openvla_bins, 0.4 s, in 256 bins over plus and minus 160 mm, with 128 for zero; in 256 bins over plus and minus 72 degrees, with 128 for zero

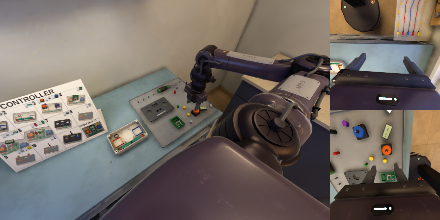R 151 -28 715, -1 59 81, 57 67 -48, 51. L -398 319 278, 0 62 78, -85 41 -33, 110. Base. Head -46 52. Camera 649, 0 -62 -78

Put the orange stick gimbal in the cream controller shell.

154 124 144 124 129 128 119 128 128 128 128 128 128 255 128 128 128 128 128
